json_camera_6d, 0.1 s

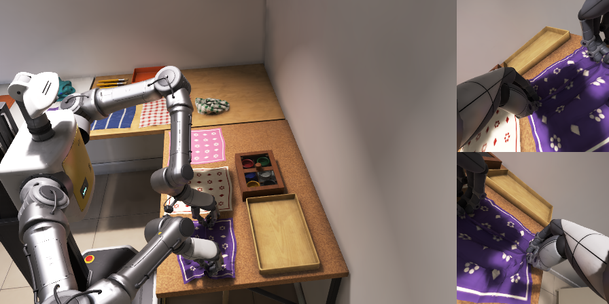R -63 356 1153, 6 78 63, 99 -10 3, 0, tips 18 45 133, 25 60 134, 7 60 135, -11 57 131. L -77 248 1291, 6 78 63, -99 10 -3, 0, tips 18 -47 132, 25 -62 134, 7 -61 134, -12 -59 131. Base. Camera 1805, -4 -78 -63
{"right": {"position": [-0.063, 0.356, 1.153], "rotation": [-0.090, -0.623, 0.777, 0.994, -0.101, 0.035], "gripper": 0.000, "thumb": [0.018, 0.045, 0.133], "index": [0.025, 0.060, 0.134], "middle": [0.007, 0.060, 0.135], "ring": [-0.011, 0.057, 0.131]}, "left": {"position": [-0.077, 0.248, 1.291], "rotation": [0.089, 0.620, -0.780, -0.995, 0.099, -0.035], "gripper": 0.000, "thumb": [0.018, -0.047, 0.132], "index": [0.025, -0.062, 0.134], "middle": [0.007, -0.061, 0.134], "ring": [-0.012, -0.059, 0.131]}, "base": [0.000, 0.000, 0.000]}

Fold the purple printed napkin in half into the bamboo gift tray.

{"right": {"position": [-0.063, 0.350, 1.148], "rotation": [-0.090, -0.623, 0.777, 0.994, -0.100, 0.035], "gripper": 0.001, "thumb": [0.018, 0.048, 0.131], "index": [0.023, 0.056, 0.133], "middle": [0.007, 0.059, 0.134], "ring": [-0.011, 0.056, 0.131]}, "left": {"position": [-0.077, 0.242, 1.286], "rotation": [0.089, 0.620, -0.779, -0.994, 0.099, -0.035], "gripper": 0.000, "thumb": [0.018, -0.050, 0.131], "index": [0.024, -0.060, 0.133], "middle": [0.007, -0.059, 0.134], "ring": [-0.012, -0.059, 0.131]}, "base": [0.000, 0.000, 0.000]}
